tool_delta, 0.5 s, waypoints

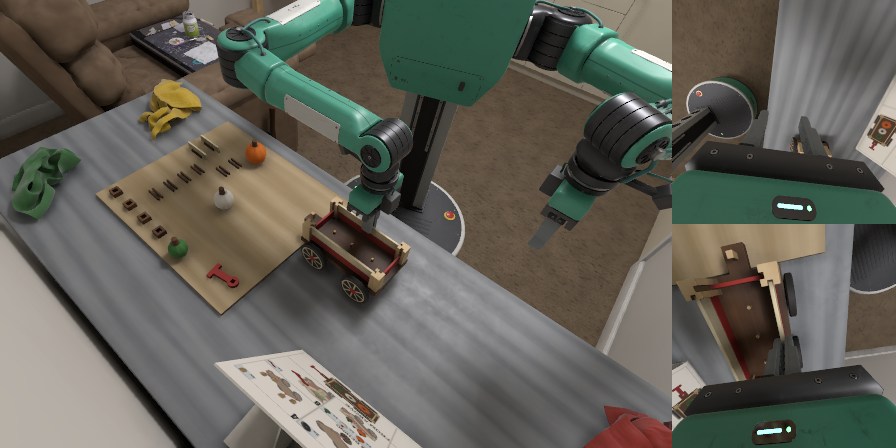R 108 626 509, 0 100 -1, 65 0 76, 4. L 378 494 401, -2 100 0, -66 -1 -75, 46. Camera 724, 5 78 63, 100 -6 0

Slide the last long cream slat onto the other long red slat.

R500500501500500501510 L500500500
